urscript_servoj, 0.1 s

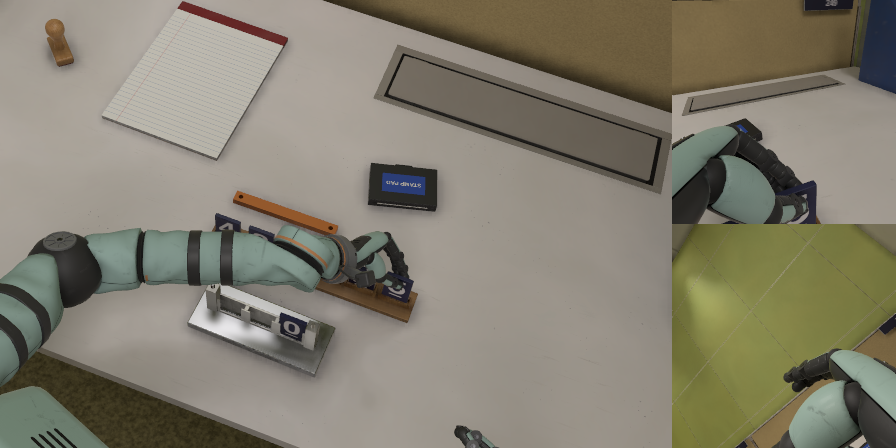R joints 21 43 11 132 -80 39 -145, 427 -159 353, -14 98 16, 95 9 28, 81, tips 13 -10 103, 18 89 104, 3 90 105. L joints 70 38 -52 77 49 -53 109, 713 75 76, 25 -61 -75, -93 -37 0, 2, tips 13 -30 104, 17 -45 106, 4 -45 106. Torso joints 163. Camera 141 -196 1168, 44 31 -84, 67 -74 8
servoj([0.3707, 0.7542, 0.1914, 2.3077, -1.3926, 0.6752, -2.5251]) # right
rq_move(0) # right
set_thumb([0.013, -0.010, 0.103]) # right
set_index([0.018, 0.089, 0.104]) # right
set_middle([0.003, 0.090, 0.105]) # right
servoj([1.2149, 0.6670, -0.9145, 1.3411, 0.8482, -0.9273, 1.9054]) # left
rq_move(249) # left
set_thumb([0.013, -0.030, 0.104]) # left
set_index([0.017, -0.045, 0.106]) # left
set_middle([0.004, -0.045, 0.106]) # left
set_torso([0.163])

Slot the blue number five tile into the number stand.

servoj([1.2562, 0.6946, -0.8916, 1.3841, 0.9215, -1.0041, 1.9108]) # left
rq_move(255) # left
set_thumb([0.014, -0.041, 0.101]) # left
set_index([0.017, -0.039, 0.103]) # left
set_middle([0.004, -0.041, 0.104]) # left
